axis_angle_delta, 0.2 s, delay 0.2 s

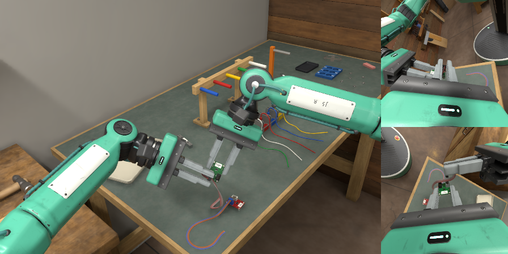R 496 323 186, -30 42 -85, 11 91 41, 29. L 445 348 194, -12 -90 -42, -46 43 -78, 11. Camera -129 313 698, 84 9 -54, 7 -100 -7

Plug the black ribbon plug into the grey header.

right position: 0.0 0.0 0.0; gripper: 0.0
left position: -0.2 0.2 -0.6; rotation: -0.64 -0.28 0.72 0.7; gripper: 0.0
